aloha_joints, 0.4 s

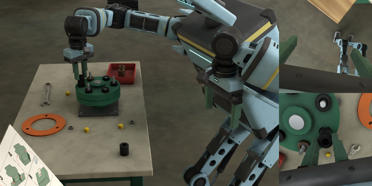R joints 130 44 -90 89 98 -99 -62, 560 -270 147, 0 -1 -100, 95 30 -1, 26. L joints 153 78 -90 118 -66 115 -134, 361 393 250, 0 0 -100, 0 -100 0, 110. Torso joints 377. Base. Camera 993 1224 817, -38 -82 -44, -90 43 -2
[2.678, 1.354, -1.564, 2.063, -1.153, 2.014, -2.336, 1.00, 2.277, 0.768, -1.571, 1.545, 1.703, -1.720, -1.089, 0.24, 0.377, 0.000, 0.000, 0.000]

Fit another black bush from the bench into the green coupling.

[2.679, 1.356, -1.563, 2.065, -1.152, 2.016, -2.336, 1.00, 2.216, 0.786, -1.578, 1.582, 1.663, -1.665, -1.074, 0.19, 0.377, 0.000, 0.000, 0.000]
